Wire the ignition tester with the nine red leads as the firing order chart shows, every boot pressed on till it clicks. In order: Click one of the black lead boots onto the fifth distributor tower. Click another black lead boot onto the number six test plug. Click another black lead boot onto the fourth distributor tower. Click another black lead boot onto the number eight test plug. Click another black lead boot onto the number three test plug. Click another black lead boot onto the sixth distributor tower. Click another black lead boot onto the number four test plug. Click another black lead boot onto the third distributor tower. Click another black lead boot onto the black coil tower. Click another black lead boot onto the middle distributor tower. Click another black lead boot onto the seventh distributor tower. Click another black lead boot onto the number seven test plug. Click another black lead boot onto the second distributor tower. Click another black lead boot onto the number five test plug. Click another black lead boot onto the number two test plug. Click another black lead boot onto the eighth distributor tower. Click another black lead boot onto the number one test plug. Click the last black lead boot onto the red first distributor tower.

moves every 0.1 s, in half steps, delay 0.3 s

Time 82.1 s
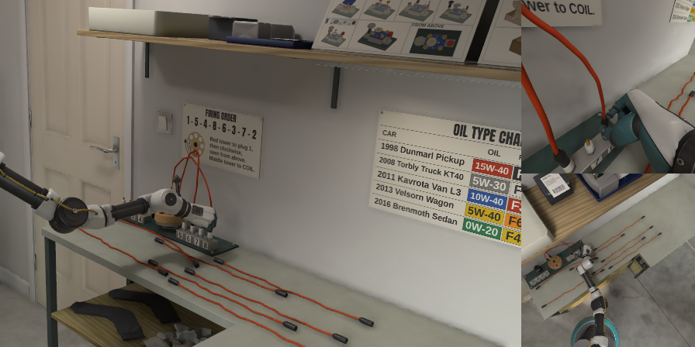C515 R465676734520574564598486486002t516536624i516559626m506545563r490543556l478542551e362649663

R496494499t501532484i508462478
R496496499t500517494i504479492
Rt501500500i500501500
Rt500498500i499502500
Rt499496500i498504500
Rt499493500i499508499m500500502r500499502l500499501
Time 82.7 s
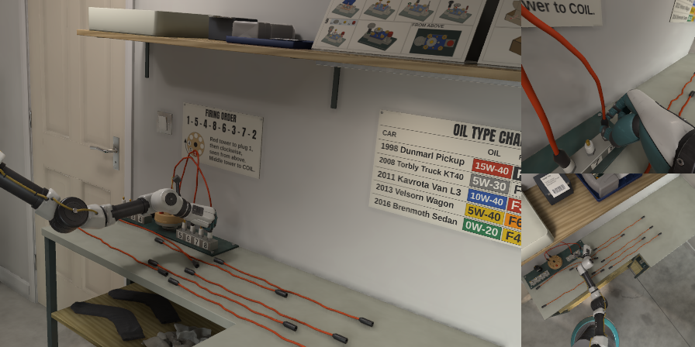C515 R465676734520574564598486486002t516535624i516559626m506545562r490543556l478542551e362649663

Rt499493500i499506499m500500504r500496504l501498505
Rt500497500i500503499m500499508r500499505l501499504
Rm500499505r500499503l501498504
R495496497t500501500i500498500m500497505r500501504l500499504
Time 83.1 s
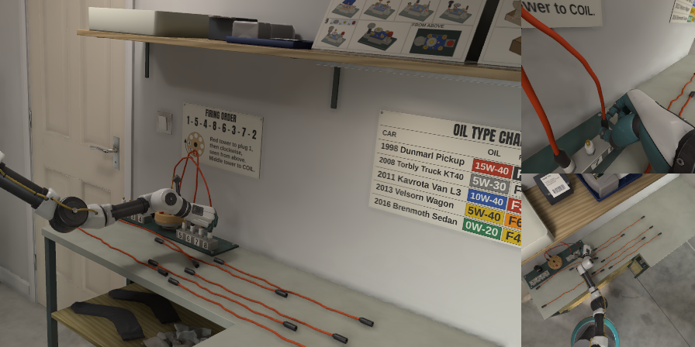C515 R465676734520574564598486486009t516530624i515564626m506545562r490543556l478541551e362649663

R494494492m500499504l500499504
R493488486r500501503l500501503
R491480477r500500502l501500502
R485472461t500499501i500501500m500501502
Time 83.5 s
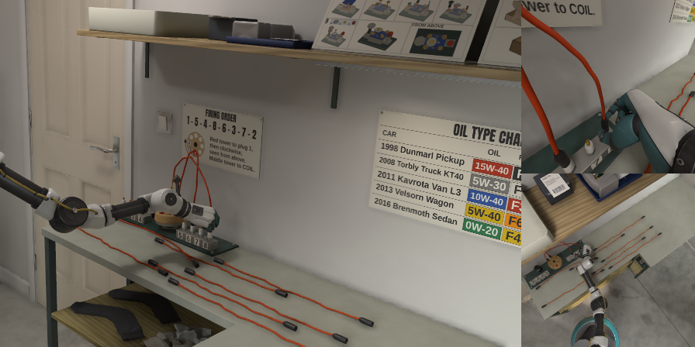C515 R465676734520574564598486486013t515527624i515567626m506543569r490541561l478539556e362649663

R478464443r500499501
R461460436500498500500t500499500r500499501
R438466445500492502500
R417478479497486503500
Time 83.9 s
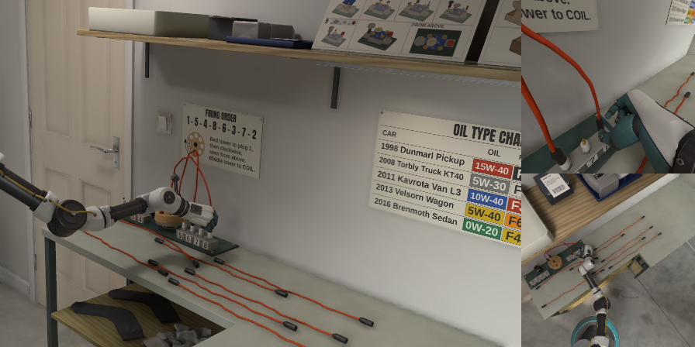C515 R463673729520574564598486486013t515527624i515566626m506543573r490541565l479539560e362650656

R406492521497482503500
R403500556497480503500
R405506571497478503500
R411504574497478503500
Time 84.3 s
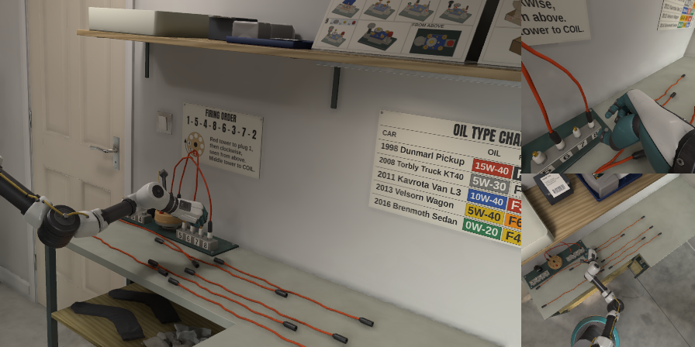C515 R453667719517575564599486490014t515526624i515568626m506543574r490541566l479539560e364647632

R413504573497476503500
R413502573497476503500
R411502572497474503500
R411502572495474503500
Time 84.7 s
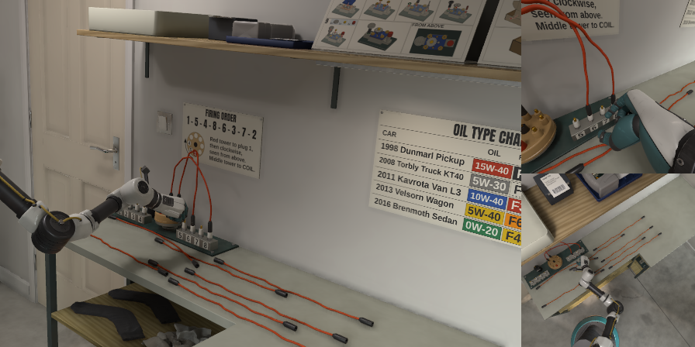C515 R434669732506577564599488504014t515526624i515568626m506543574r490540566l479539560e360653635

R411502572495474503500
R411504572497474503500
R411504572497472503500
R412504570497472503500
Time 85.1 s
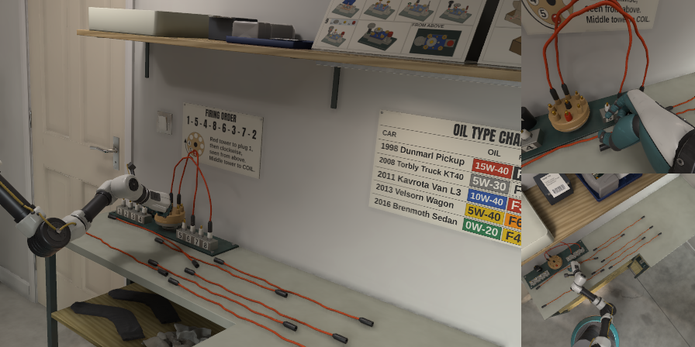C515 R417670746494578562597491521014t515526624i515568626m506543574r490540566l479539560e353661647

R411502572495474503500
R411504572495474503500
R411502572497476503500
R411504572497476503500
